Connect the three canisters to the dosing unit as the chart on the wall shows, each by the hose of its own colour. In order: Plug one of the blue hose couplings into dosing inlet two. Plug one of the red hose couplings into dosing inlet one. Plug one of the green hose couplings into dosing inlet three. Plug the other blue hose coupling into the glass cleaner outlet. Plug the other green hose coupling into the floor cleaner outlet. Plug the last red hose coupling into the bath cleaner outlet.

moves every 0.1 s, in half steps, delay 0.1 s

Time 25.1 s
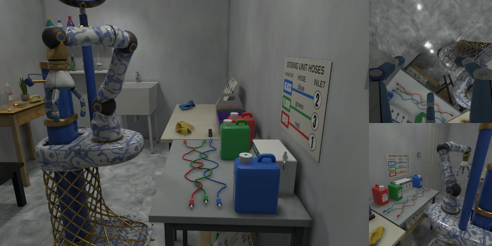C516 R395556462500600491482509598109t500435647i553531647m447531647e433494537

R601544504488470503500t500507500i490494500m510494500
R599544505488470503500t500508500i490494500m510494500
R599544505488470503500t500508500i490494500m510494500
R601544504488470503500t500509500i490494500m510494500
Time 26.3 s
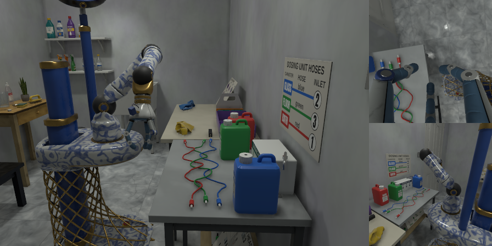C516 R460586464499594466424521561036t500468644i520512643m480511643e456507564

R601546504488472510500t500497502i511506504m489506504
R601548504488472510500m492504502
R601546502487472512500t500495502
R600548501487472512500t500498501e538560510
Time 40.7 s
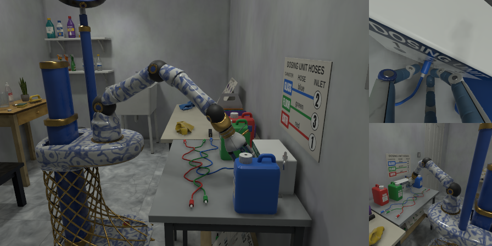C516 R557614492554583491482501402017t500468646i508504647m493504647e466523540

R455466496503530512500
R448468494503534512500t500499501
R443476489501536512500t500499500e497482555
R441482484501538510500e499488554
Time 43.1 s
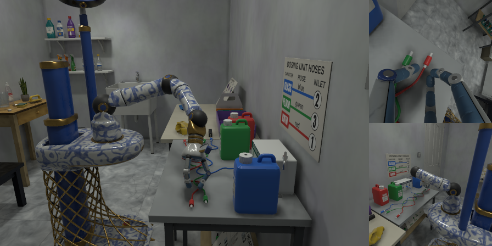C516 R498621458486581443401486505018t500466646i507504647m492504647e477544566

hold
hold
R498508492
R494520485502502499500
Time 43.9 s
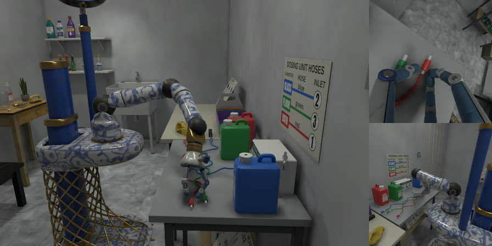C516 R497628454485582444401486506018t500466646i507504647m492504647e478547561

R496520487500500500500
R497514490
R498508494
Rt500499501
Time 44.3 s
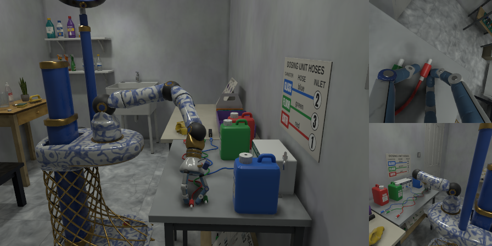C516 R496631451486582444401486505017t500467646i507504647m492504647e479550557

Rt500498502
hold
Rt500496503
Rt500502501i497499500m503499500
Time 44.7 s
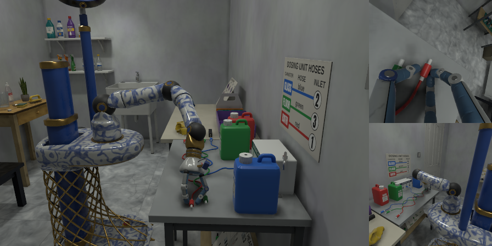C516 R496631451486582444401487505017t500468646i507504647m492504647e479550557

Rt500505500i496498500m504498500
Rt500506500
Rt500506500
Rt500505500
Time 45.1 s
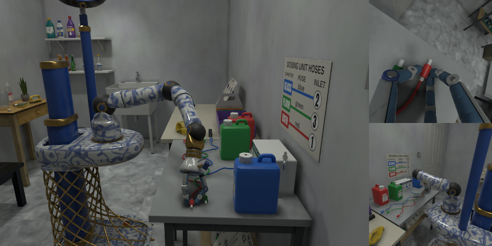C516 R496631451486582444401487505012t500472647i506503648m493503648e479550557

Rt500507498i488494493m512494493
Rt500522489i470484475m529484475
Rt500534479i459477454m541477454
Rt500537476i457477447m543476448
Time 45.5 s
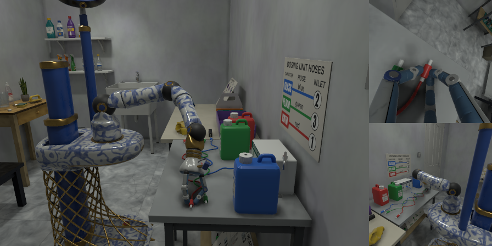C516 R496631451486582444401487506008t500476646i505501647m495502647e479550557

hold
Rt500535478
Rt500534478
hold
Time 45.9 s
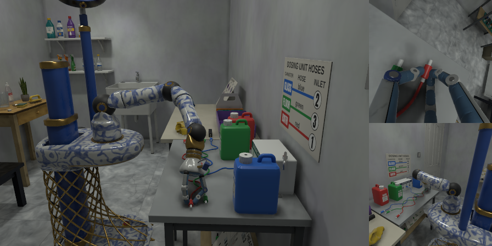C516 R496632451486582444401486506006t500477644i505502647m496503647e479550557

R498502501
R498492501
R499480502502500501500
R501466504504494501500t500532481i459477452m540476453
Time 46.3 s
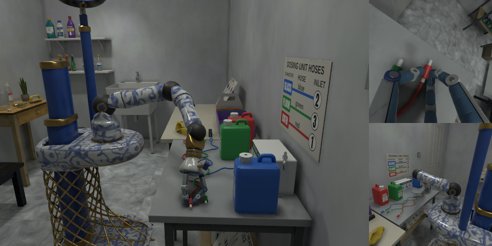C516 R496631451485582444401486506006t500478644i505502647m496503647e479550557

R502456506506486500500t500527485i463479461m536479462
R506450513508478500500t500524487i466481466m534480467
R512446521511474501500t500526486i464480463m535479464
R521446536513470501500t500529483i461478457m538478458
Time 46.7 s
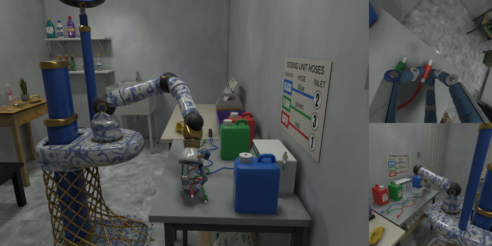C516 R497621453492584447401486493007t500477644i505502647m495503647e476540557

R525452545513468501500t500533480i459477451m541476452
R531460551512466499500t500534478i458476447m542476448
R537470558510464499500
R540480559510464497500e473456514
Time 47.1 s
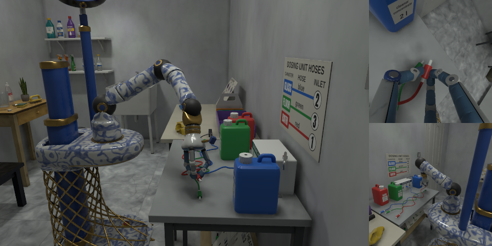C516 R504612463505589454406488467006t500478644i505502647m496503647e469525559

R542486559510466497500e476464509
R544492560510464497500t500533479
R544496558507464496500
R546498558505464495500
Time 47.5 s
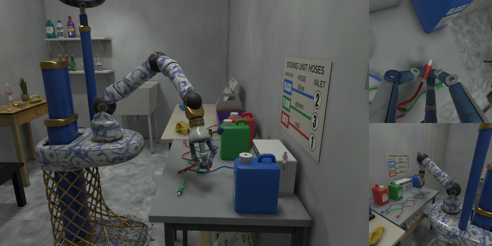C516 R514609477518591462418492443006t500478644i505502647m496503647e464516562

R548502557505464495500
R549506555505464495500
R550508552504464493500
R552508552504464491500
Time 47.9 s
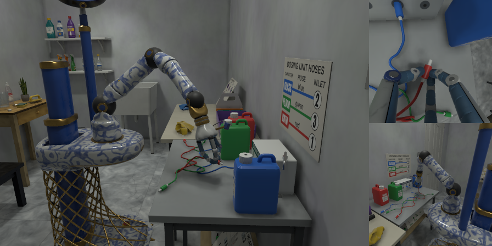C516 R525610489530591471436497423006t500478644i505502647m496503647e460511560

R554510551502464491500
R555514547499464490500
R556516544499464490500
R560516541499466488500
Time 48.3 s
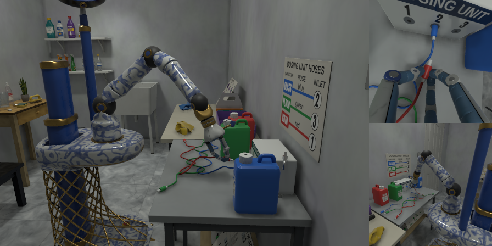C516 R537612500543588481459500409006t500478644i505502647m496503647e459510555

R560520537499466488500
R554520528499470488500
R547520518499474490500
R536516510498480492500
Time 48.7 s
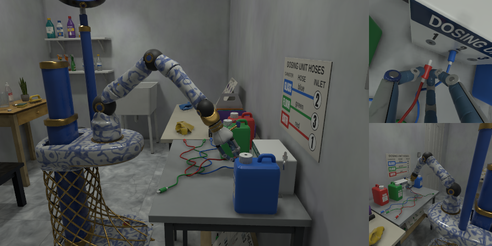C516 R549616508553584490481501402006t500478644i505502647m496503647e460513547

R524514504498486494500
R513506501t500531481i459477451m540476452
Rt500526486i463479461m536478462
R500500500499500498500t500523488i466481466m533480467
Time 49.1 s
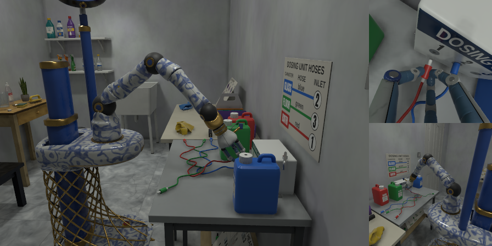C516 R554618509556583494490500401006t500478644i505502647m496503647e462517542

hold
hold
Rm534480467
hold
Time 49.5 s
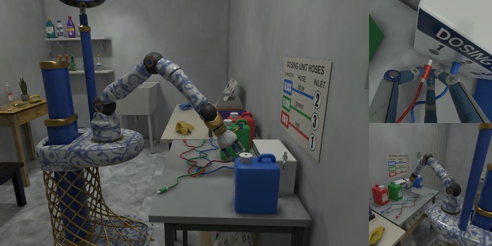C516 R554618509557582494490500401006t500478644i505502647m495503647e462516541

hold
hold
R508498500501502502500
R517498501501506504500
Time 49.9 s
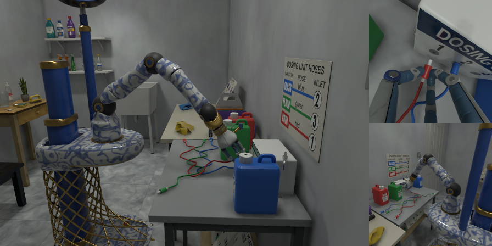C516 R554618508557582494489500401006t500478644i505502647m495503647e462516541

R521498500
R517496501
R508498500
hold
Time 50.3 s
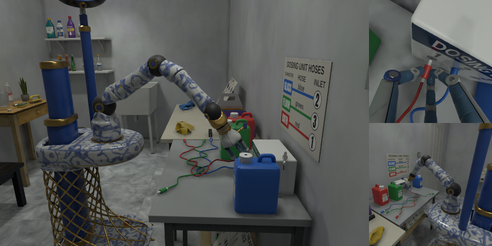C516 R558618509555583493487500401006t500478644i505502647m495503647e465520545

hold
hold
hold
hold
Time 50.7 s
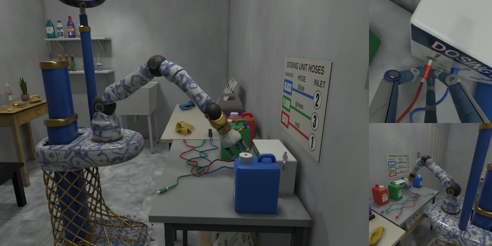C516 R558618509555583493487500401006t500478644i505502647m495503647e465520545

hold
R502500499500502500500
R504500499
R508500500
